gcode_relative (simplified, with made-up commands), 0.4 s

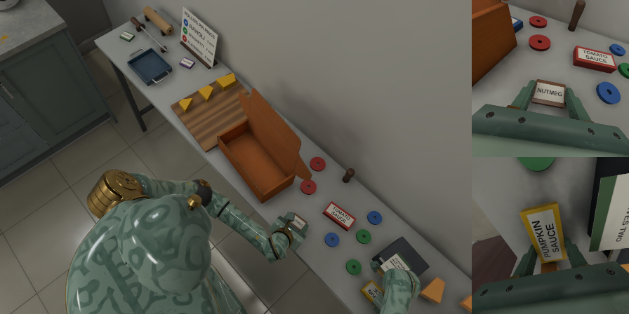R 514 -386 24, 0 -18 -98, 100 -1 0, 52. L 488 -16 19, 77 16 -62, 19 -98 -2, 58. Base. Camera 86 -180 1227, 29 37 -88, 78 -63 -1

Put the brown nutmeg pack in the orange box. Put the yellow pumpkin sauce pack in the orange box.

T1 G91 G1 X-3.7 Y0.2 Z50.8 A-1.7 B-3.5 C7.8 S48.0
T2 G91 G1 X-1.3 Y28.5 Z65.6 A0.2 B2.7 C-0.9 S56.2
